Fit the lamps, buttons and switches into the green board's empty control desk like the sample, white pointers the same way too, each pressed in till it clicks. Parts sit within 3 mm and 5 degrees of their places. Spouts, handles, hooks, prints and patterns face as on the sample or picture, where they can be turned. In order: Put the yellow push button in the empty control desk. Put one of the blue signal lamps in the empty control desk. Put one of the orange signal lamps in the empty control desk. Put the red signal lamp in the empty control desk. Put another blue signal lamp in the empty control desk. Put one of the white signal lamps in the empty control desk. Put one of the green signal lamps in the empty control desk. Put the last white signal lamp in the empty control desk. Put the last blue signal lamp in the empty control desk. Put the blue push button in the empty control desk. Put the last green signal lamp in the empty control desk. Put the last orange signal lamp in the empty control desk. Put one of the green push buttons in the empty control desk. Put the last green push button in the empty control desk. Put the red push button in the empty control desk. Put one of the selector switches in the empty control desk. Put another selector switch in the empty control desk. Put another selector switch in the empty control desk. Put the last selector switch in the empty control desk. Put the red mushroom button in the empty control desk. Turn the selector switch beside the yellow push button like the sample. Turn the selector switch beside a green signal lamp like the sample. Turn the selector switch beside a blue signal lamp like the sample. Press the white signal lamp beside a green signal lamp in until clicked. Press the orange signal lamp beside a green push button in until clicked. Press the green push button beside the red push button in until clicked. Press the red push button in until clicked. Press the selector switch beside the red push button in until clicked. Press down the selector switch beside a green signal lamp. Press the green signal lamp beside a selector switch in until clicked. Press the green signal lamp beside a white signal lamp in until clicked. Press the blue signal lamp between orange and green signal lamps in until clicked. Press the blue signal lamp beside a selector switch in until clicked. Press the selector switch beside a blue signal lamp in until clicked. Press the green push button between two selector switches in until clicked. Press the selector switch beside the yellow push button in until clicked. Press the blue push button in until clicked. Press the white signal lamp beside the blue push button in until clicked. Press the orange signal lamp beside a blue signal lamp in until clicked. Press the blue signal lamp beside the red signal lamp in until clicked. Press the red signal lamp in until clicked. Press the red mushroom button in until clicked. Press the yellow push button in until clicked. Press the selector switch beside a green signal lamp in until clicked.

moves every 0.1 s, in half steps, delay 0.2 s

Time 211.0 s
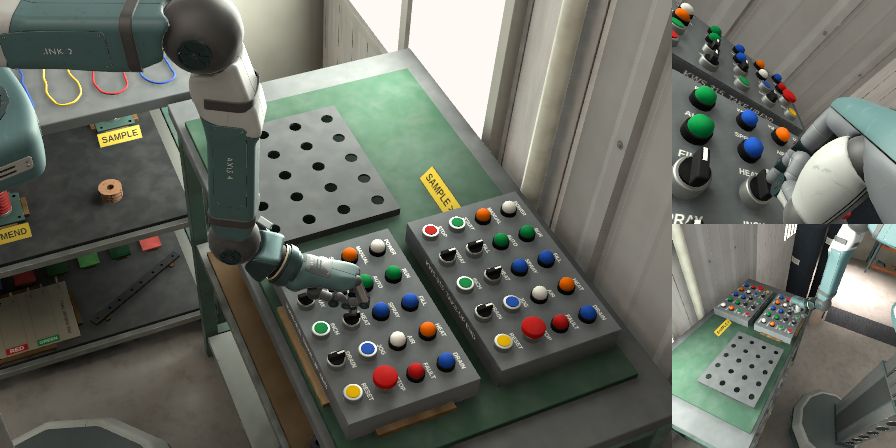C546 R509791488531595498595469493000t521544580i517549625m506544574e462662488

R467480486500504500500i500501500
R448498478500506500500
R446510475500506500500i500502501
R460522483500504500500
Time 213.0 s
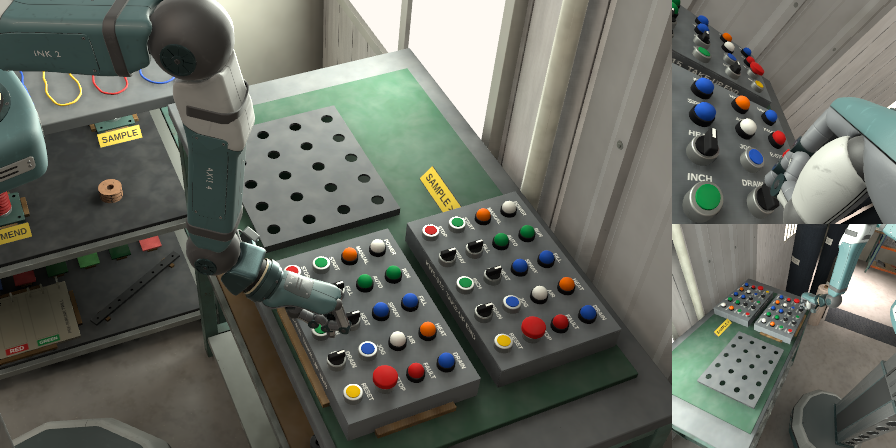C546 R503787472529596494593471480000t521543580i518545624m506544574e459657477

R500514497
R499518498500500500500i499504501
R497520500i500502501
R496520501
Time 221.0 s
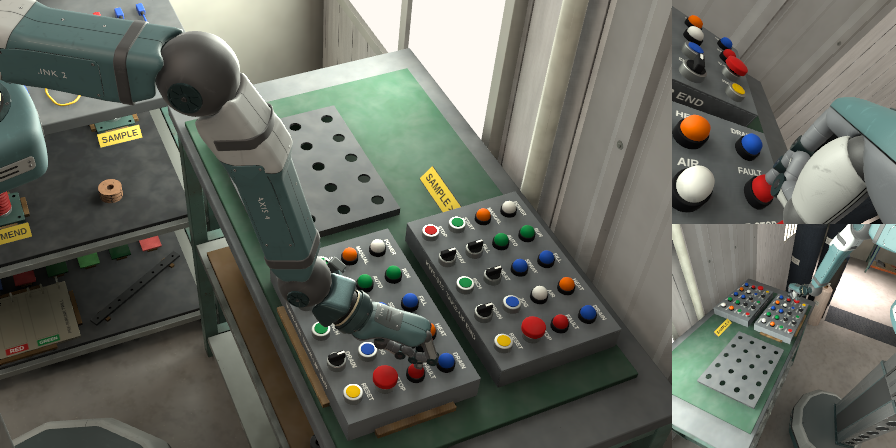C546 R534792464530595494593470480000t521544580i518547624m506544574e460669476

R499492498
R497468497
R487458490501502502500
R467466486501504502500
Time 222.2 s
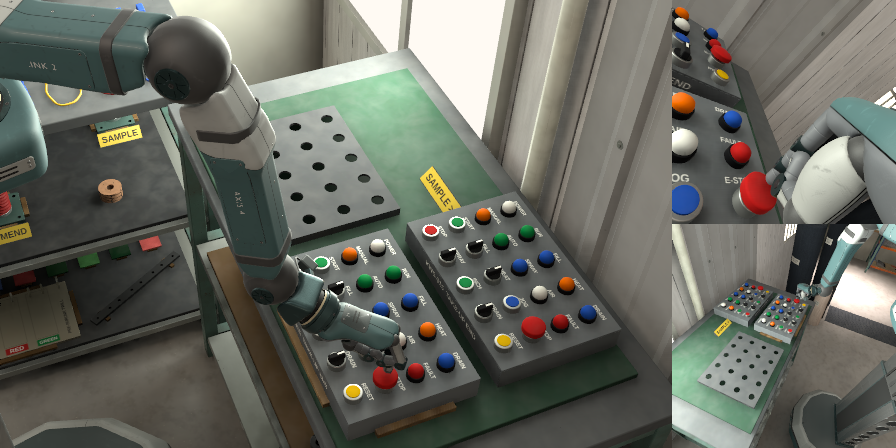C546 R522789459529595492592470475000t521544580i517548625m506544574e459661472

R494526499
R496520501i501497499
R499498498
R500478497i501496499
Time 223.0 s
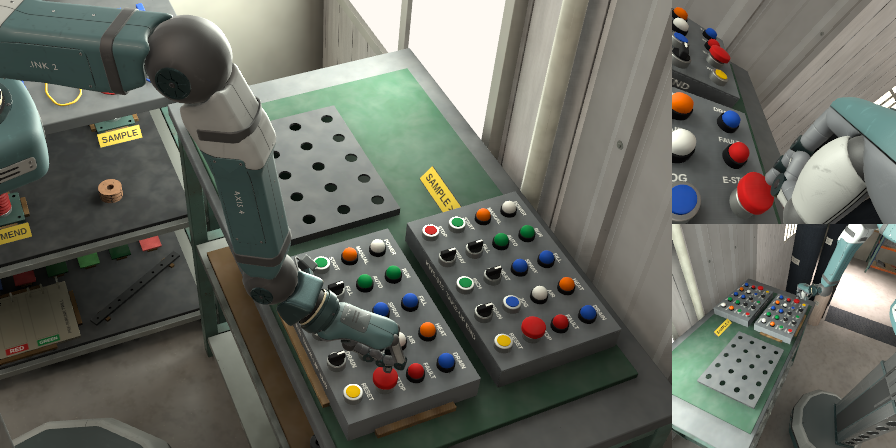C546 R521787458528596492592470474000t521544580i518547624m506544574e458659472

R462528482500506500500
R482534491
R493534498i500502501
R494530499i500502501
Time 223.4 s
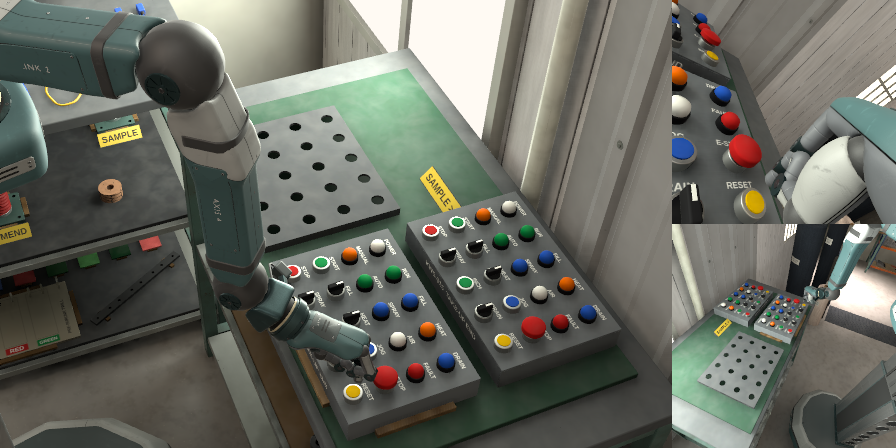C546 R512788454528595491591470470000t521544580i517546624m506544574e457660468

R494526499
R493524501
R494526502i499501500
R497524500501500504500
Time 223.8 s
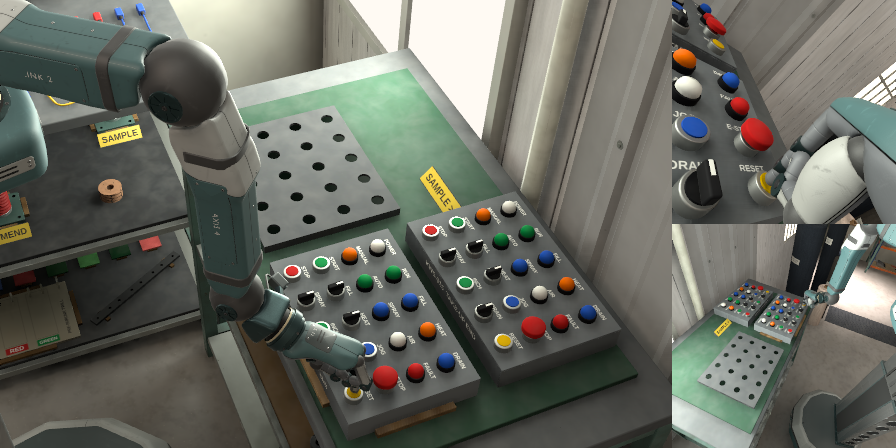C546 R510794454529595490590469470000t521544580i518547624m506544574e458665467

hold
hold
R499500498i500501501
R497474497
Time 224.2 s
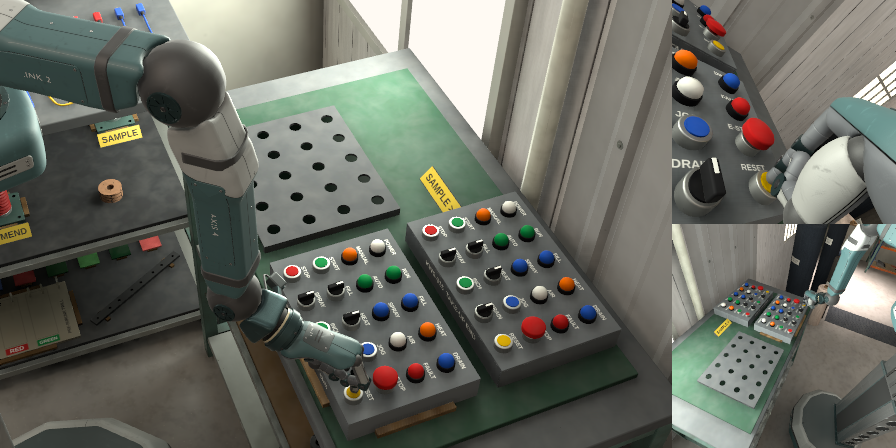C546 R510794454530595490590469470000t521544580i517549625m506544574e458666468

R500438497i500499500
R496412498i500498499
R487398497500502500500
R478396492
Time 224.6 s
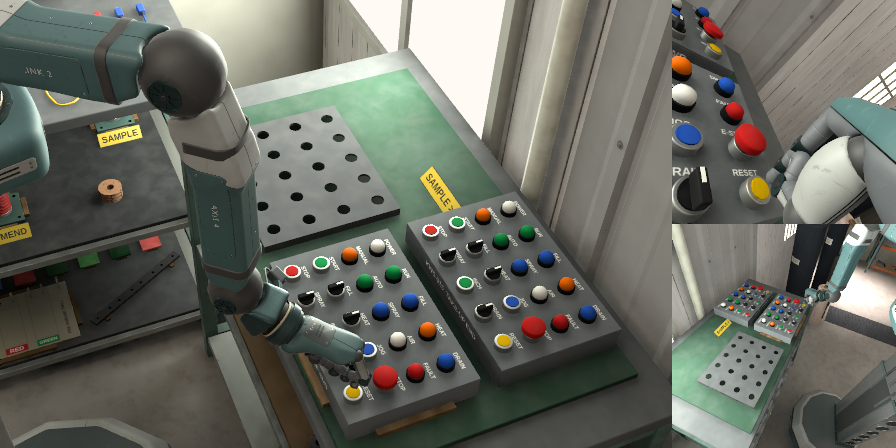C546 R510791454528596491591471470000t521544580i517549625m506544574e457659468

R464404485500506500500i500499500
R453416481500508500500i500500501
R455440483500506500500
R466466487500506500500
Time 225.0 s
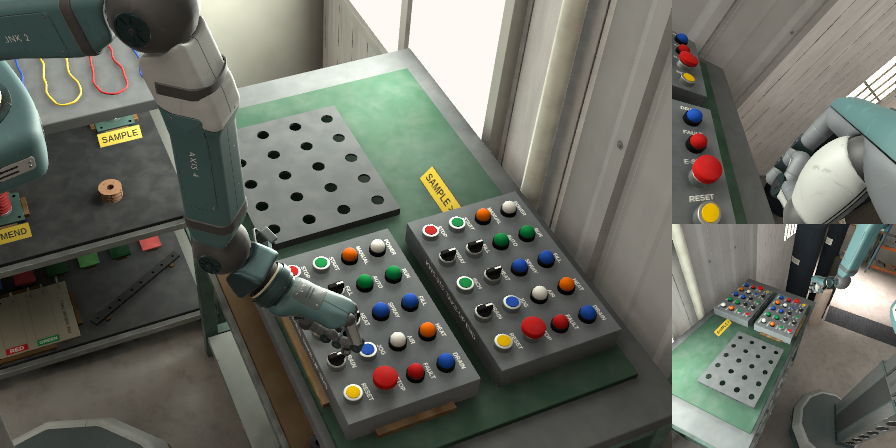C546 R506769453528595490590470468000t521544580i517548624m506544574e451638468

R482488491
hold
hold
hold
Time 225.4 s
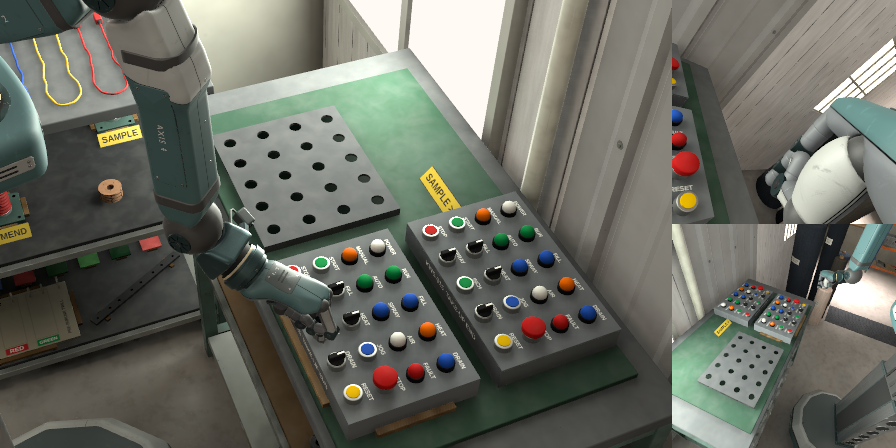C546 R497758450528595489588470464000t521544580i517547624m506544574e445629467

R500492510500498500500
R503488526500494500500
R506506555500488500500
R508532579500482500500
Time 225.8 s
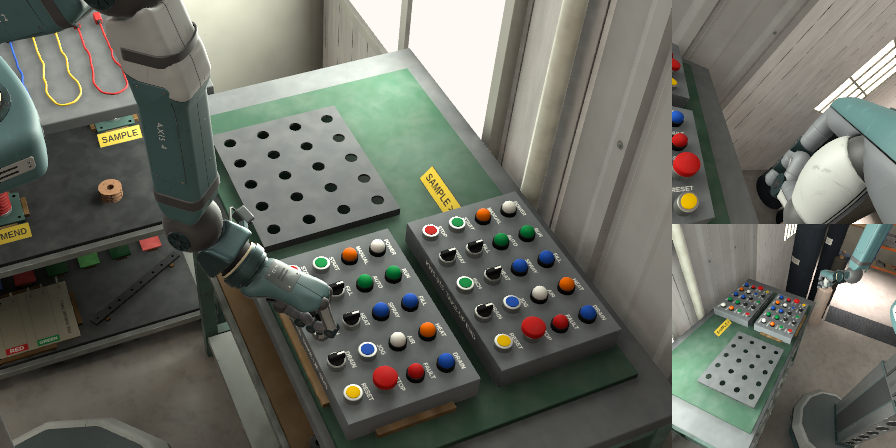C546 R498757451528595489589470465000t521544580i517547624m506544574e445629467

R510548590500480500500
R511552592500478500500
R510550593500478500500
R509550596500478500500
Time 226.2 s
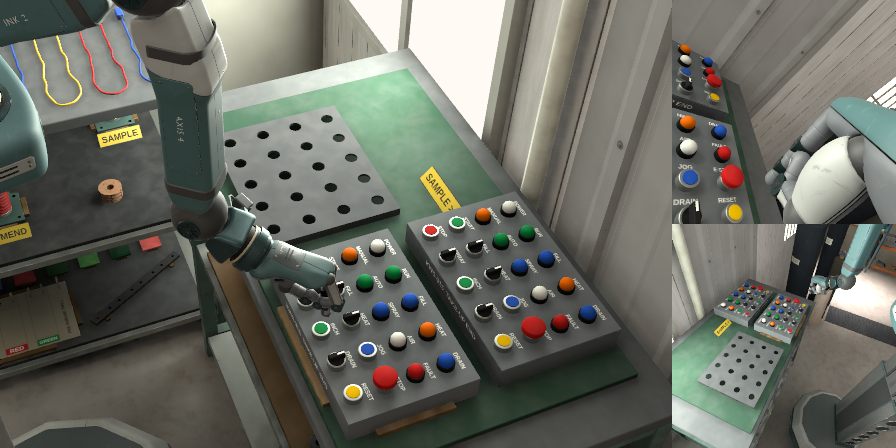C546 R499764467529595493592470476000t521544580i517547624m506544574e450633474

R511550595500478500500
R511550595501478502500
R511548592503480500500
R508546585502482499500
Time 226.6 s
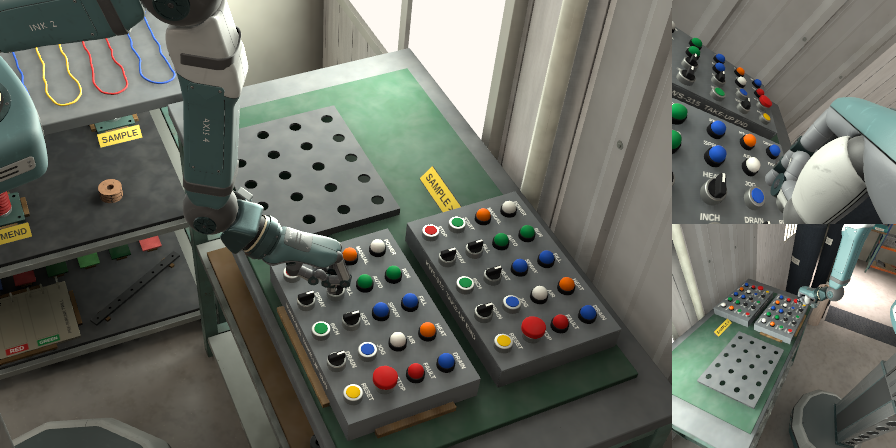C546 R502775487529596497595470492000t521544580i517547624m506544574e457643485

R505540563502486499500
R503530539500492500500
R501516517
hold
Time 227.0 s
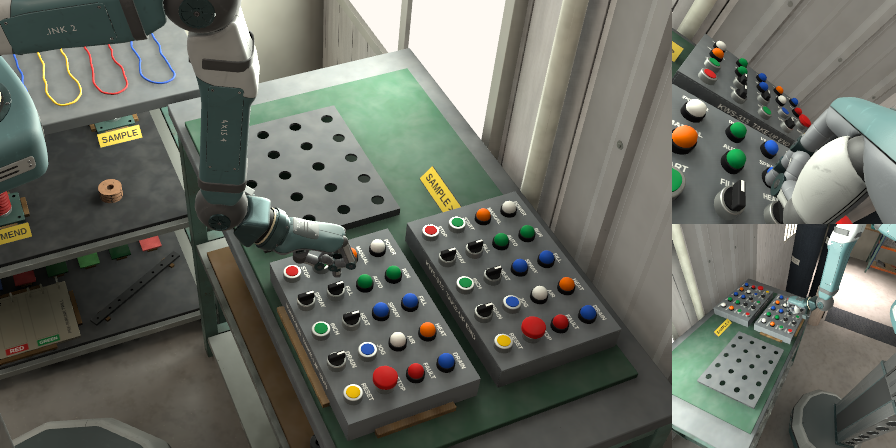C546 R503784502530596501595470503000t521544580i517547624m506544574e460653496

R500500500500500500500
hold
R500502500
R500510500
R498518501
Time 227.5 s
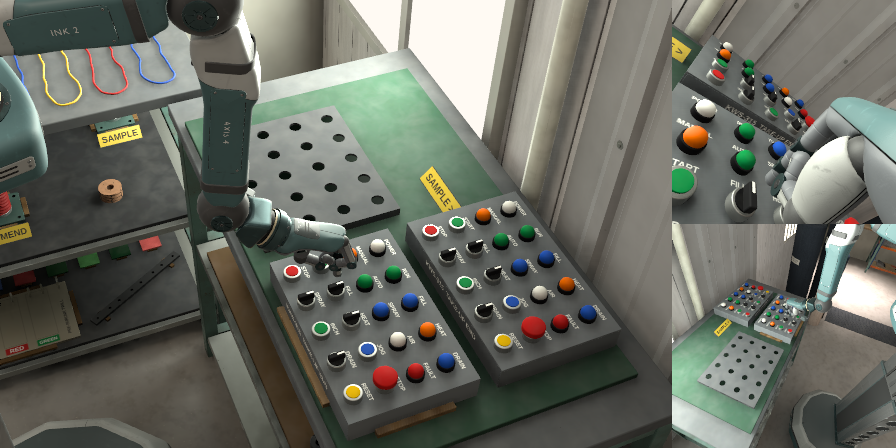C546 R503785503529596501596471504000t521544580i517547624m506544574e461655498

R498518501
R500514500
R499518498
R496526498
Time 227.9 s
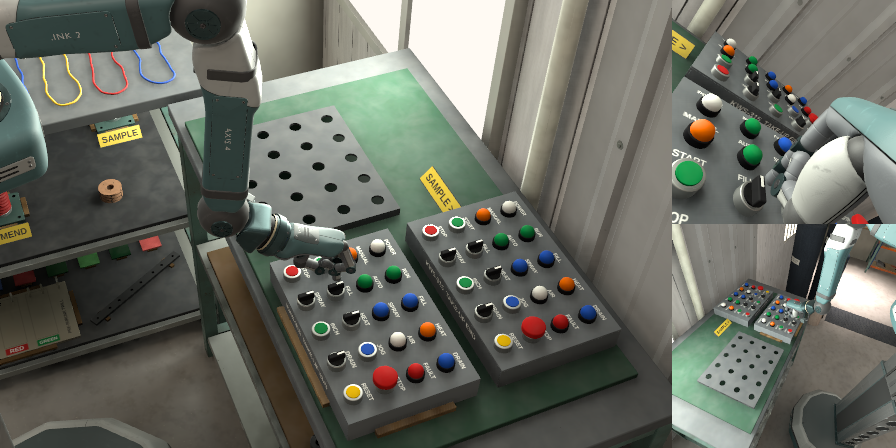C546 R503789503529596501596471504000t521544580i517547624m506544574e461658498

R497530500
R494534499
R493536498i500502501
Ri500502501
